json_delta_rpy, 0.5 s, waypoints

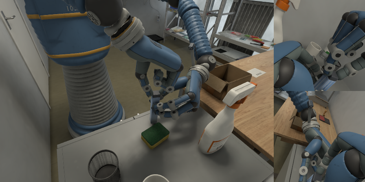R 795 167 172, 0 2 -100, 34 94 2, 8, tips 27 51 197, 29 98 199, 11 72 101, -19 69 90. L 795 176 102, -27 -89 -38, -96 29 0, 24, tips 26 -50 198, 41 -99 200, 11 -100 199, -19 -69 90. Camera 1137 -79 497, -71 34 -62, 44 90 -1

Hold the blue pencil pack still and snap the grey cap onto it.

{"right": {"position": {"x": -0.7, "y": 0.2, "z": -9.9}, "rotation": {"roll": -0.5, "pitch": -0.1, "yaw": 0.0}, "grip": 0.00, "thumb": {"thumb_x": 3.9, "thumb_y": 18.9, "thumb_z": -6.0}, "index": {"index_x": 2.7, "index_y": -18.2, "index_z": -5.6}, "middle": {"middle_x": 0.0, "middle_y": 0.1, "middle_z": 0.0}, "ring": {"ring_x": 0.5, "ring_y": -0.5, "ring_z": 0.6}}, "left": {"position": {"x": -0.1, "y": -0.2, "z": 1.4}, "rotation": {"roll": -0.1, "pitch": 0.0, "yaw": 0.0}, "grip": 0.06, "thumb": {"thumb_x": 1.0, "thumb_y": -6.4, "thumb_z": -1.6}, "index": {"index_x": 0.1, "index_y": 3.9, "index_z": -1.1}, "middle": {"middle_x": -0.1, "middle_y": 2.7, "middle_z": -0.9}, "ring": {"ring_x": 0.1, "ring_y": 0.7, "ring_z": 0.5}}}
